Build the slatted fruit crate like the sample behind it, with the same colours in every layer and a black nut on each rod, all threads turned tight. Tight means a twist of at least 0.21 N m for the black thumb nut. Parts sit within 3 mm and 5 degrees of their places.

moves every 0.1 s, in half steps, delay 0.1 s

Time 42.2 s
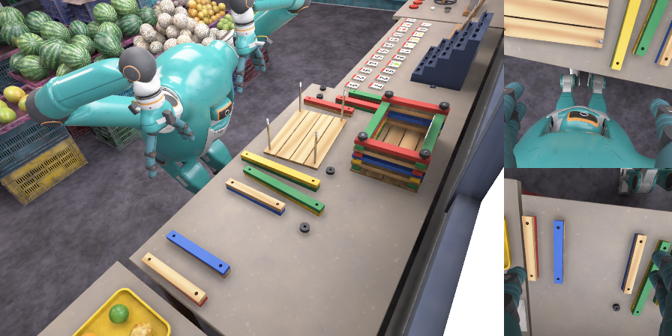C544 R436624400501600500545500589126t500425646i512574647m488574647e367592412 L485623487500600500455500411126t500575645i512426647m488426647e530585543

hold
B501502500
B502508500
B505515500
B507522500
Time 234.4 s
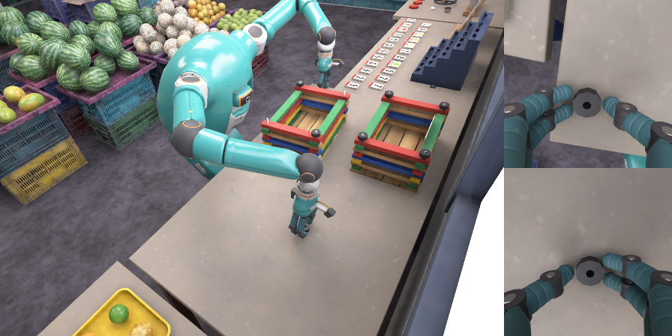C544 R520691386500600500437500422026t500478645i512521646m488522647e450619404 L563691576500600500455500411031t500524645i512476647m488476647e541616646

Rt500503500i500498500m500498500 Lt500496501i500505500m500505500
Rt500511497i500492498m500491498 L500500500
Rt500519492i500485495m500485495 Lt500491497i500507498m500508498
Rt500519492i500485495m500485495 Lt500486494i500511496m500511496
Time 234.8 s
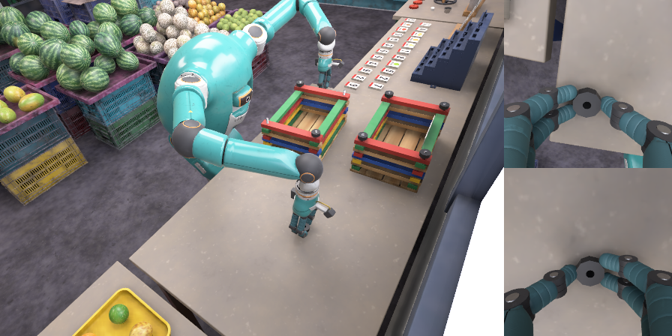C544 R520691386500600500437500422020t500482645i512519646m488519646e450619404 L563691576500600500455500411023t500521646i512481647m488480647e541616646

Rt500515494i500487496 Lt500492496i500506497m500507497
Rt500513495i500489496m500488496 Lt500492497i500507498m500508497
R500496500t500512496i500490497m500489497 L500496500t500493498i500506499m500507498
R500478500t500511496i500491497m500490497 L500478500i500505499
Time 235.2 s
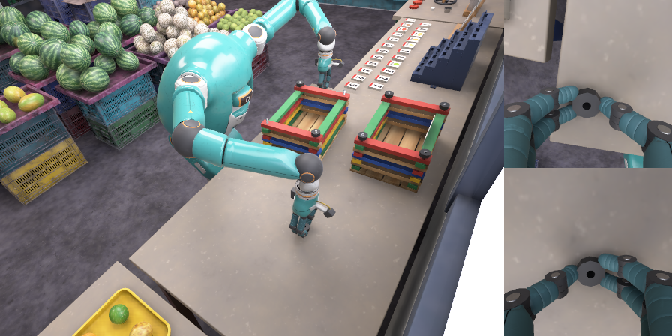C544 R520691386500600500437500422019t500482644i512518646m488519646e450619404 L563691576500600500455500410020t500519645i512482646m488482646e541617646

R499458506500494500500t500510497i500492498m500491498 L501458494499494498500
R494446528500474500500t500509497i500493498m500492497 L504444479500472500500t500493498m500506499
R489442551500452500500t500508497 L506442462500448500500t500494498i500504499e525498476
R486450564500438500500i500494499m500493498 L509452453500434500500m500505499e536502462
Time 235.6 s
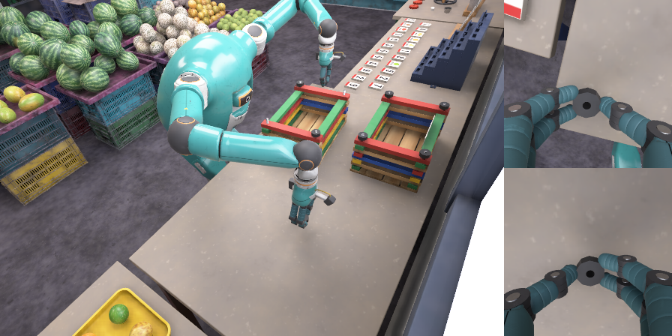C544 R519681390500600500448500414020t500482645i512519646m488519646e448617404 L563681573500600500469500405021t500520645i512482646m488482647e541615645

R485462569501432502500t500507498i500495499m500494499 L509462450502430499500e540504460
R484470571501430502500 L510470447500428500500
R485470572503430500500t500506498m500494498 L510470447500428500500
R482470572503430500500t500505498i500496498m500495498e485482504 L508470448500428500500
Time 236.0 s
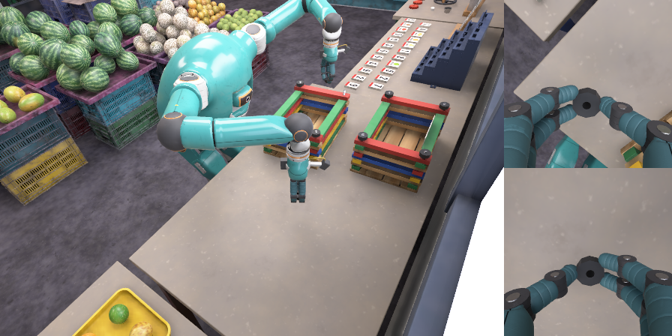C544 R515672407500600500504500400020t500481645i512519646m488519647e441612405 L566672561500600500528500404021t500520645i512482646m488481647e551616634

R482470572501430502500t500504499i500497499 L508470448500428500500
R483468573501430502500m500497499 L509470450500428500500
R485470572501430502500 L509470450500428500500e525492451
R485470572503430500500t500506498m500496499 L509470450500428500500t500495499i500503499e523488447
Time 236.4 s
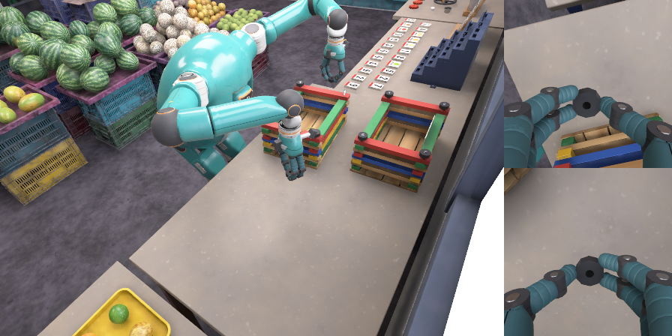C544 R512666421500600499549499413021t500481645i512519646m488519646e439610405 L567666551500600500569500427021t500520645i512482646m488481647e557617626

R483470573503430500500t500505498 L508468448502428499500e521488449
R485468572502432499500 L508470448500428500500e518488448
R484470571501432502500 L510470447499428498500e514482449
R484470571501430502500 L509470450499428498500t500496499m500504499
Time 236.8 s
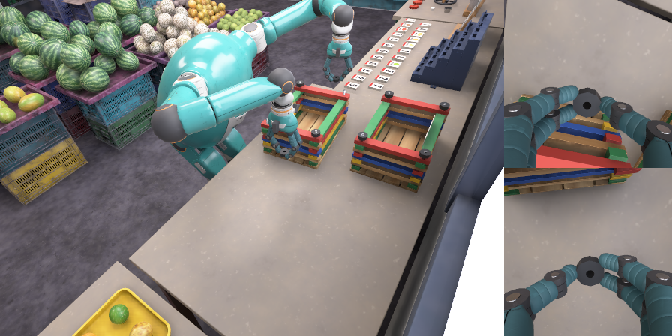C544 R508659437501600500587499450021t500481645i512519646m488519647e440607406 L569659540499600500596501473021t500520645i512482646m488482647e561614614

R485470572501430502500 L509470450500428500500i500502500
R483470573501430502500t500505498 L509470450500428500500t500497499m500503499
R485468572502430499500i500496498 L509472450500428497500
R484468571502432499500t500506498e531480514 L508474448499428498500i500502499
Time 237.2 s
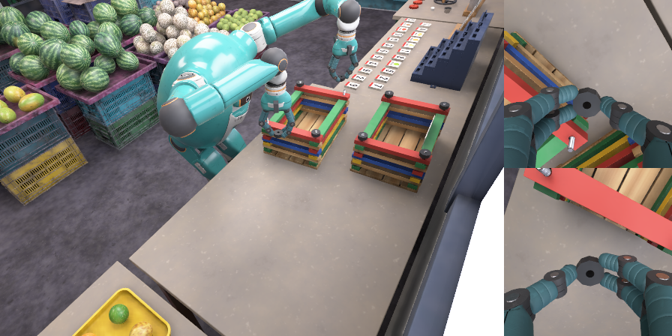C544 R504652455501600500600499508021t500481645i512519646m488519647e447604408 L571652527500600500594500534022t500520646i512482647m488481647e564609600

R484470571501432502500m500495498e535476516 L508476448500428500500t500498499i500501499m500503499
R484472565501436502500t500507498i500495499m500494498e538480516 L509480450500428500500m500502499
R487476555501444502500t500508498i500494499m500493498e535484516 L509482450499428498500i500501500
R492484542501460502500t500509497 L509482453499434498500t500495499i500502500m500504499
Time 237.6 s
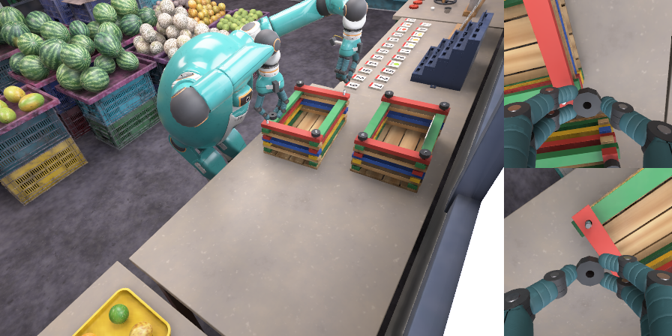C544 R501646468500600500587500550020t500481645i512519646m488519646e453600411 L573647517500600500568500573022t500521645i512482646m488481647e564607591

R495490526500476500500 L507486460500442500500t500493498i500504499m500506498
R497494512502488499500t500507497 L505488471499458498500
Rt500506498i500495498m500494498 L504494482499474498500
L501496492500488500500t500495499m500505499
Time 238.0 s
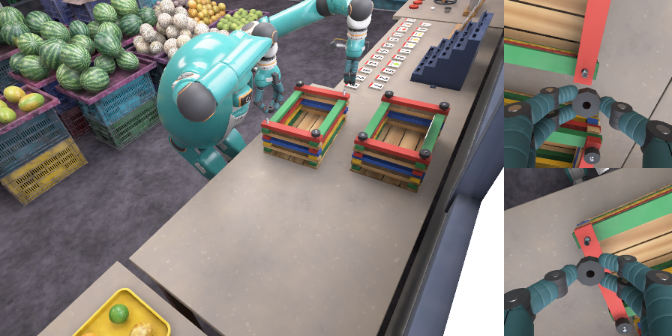C544 R500644473500600500577500564020t500482645i512519646m488519646e457598413 L574644509500600500536500593021t500520645i512482647m488481646e563604582

Rt500505499i500496499 L500500497500496500500t500496499i500503499
Rm500495498 L500500500m500504499
Rt500506498
Rm500496499 Lt500497499i500502500m500503499
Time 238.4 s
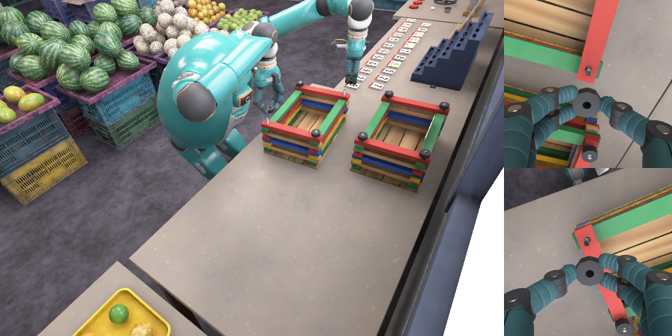C544 R500644473500600500577500563021t500481645i512519646m488519646e457598413 L574644509500600500532500595021t500520646i512482646m488481647e563604581

Li500501500
Rt500505498
Lt500498499m500503499
L498502501m500502499
R494508505 L492508503
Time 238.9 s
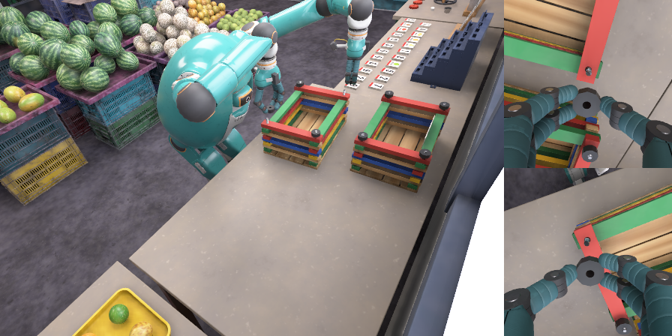C544 R500644473500600500577500563021t500481645i512519646m488519646e457598413 L574644509500600500532500595022t500520646i512482647m488481647e563604581

R489516511 L484514505t500497499m500503499
R487522513 L480520507t500495499i500503499m500504499
R489526511t500506498 L480524507m500505499
R490524507m500495498 L486522505i500504499
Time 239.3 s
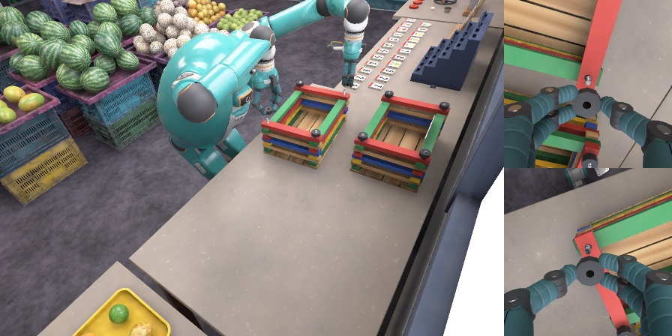C544 R498647474500600500577500563021t500481645i512519646m488519646e457599412 L571647510500600500532500595022t500520645i512482647m488481647e563605583

R495518504 L494518502i500503499
R498512501 L498512501m500504499
R500508500 L500508500t500497499i500502499m500503499
R500508500 L500506500i500501499m500502499
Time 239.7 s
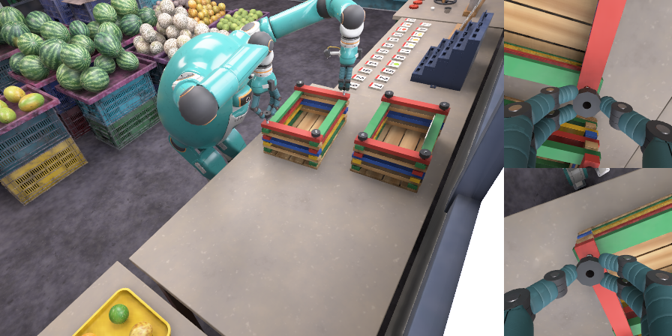C544 R497652475500600500577500563021t500481645i512519646m488519646e458600412 L570651511500600500532500595021t500520646i512482647m488481647e564606584

R500508500t500507498i500495499 L500508500t500498499i500501500
R500510500 L500510500
R500512500 L500512500t500496499i500502500m500504499
Rt500506498 Lt500495498i500503499
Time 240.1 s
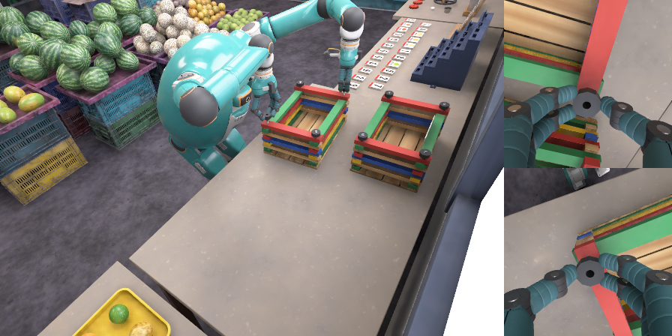C544 R497653475500600500577500563020t500481645i512519646m488519646e458601412 L570653510500600500532500595022t500520645i512481647m488481647e564607584

hold
Rt500505498i500496498m500495499
Lt500496499i500503499m500505499
Rt500506498i500495498 L500502500t500494498i500505498m500506498
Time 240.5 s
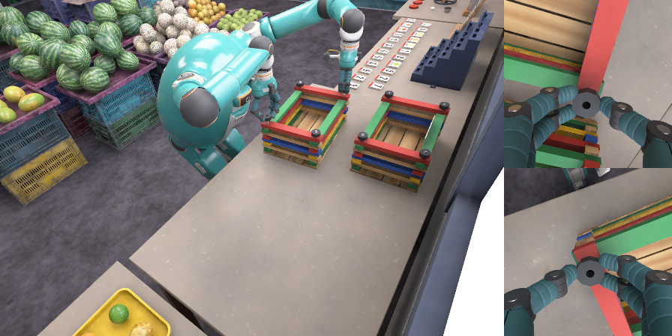C544 R497654475500600500577500563020t500481645i512519646m488519646e458602412 L570654511500600500532500595021t500520645i512482647m488481647e564607584

R500504500500502500500t500508497i500494498m500493498 L500504500500502500500t500492498i500506498m500508498e498494501
R500510500500506500500t500510497i500493498 L500508500500504500500m500507498
R500512500 L500510500500504500500
R500510500m500492498 L500512500
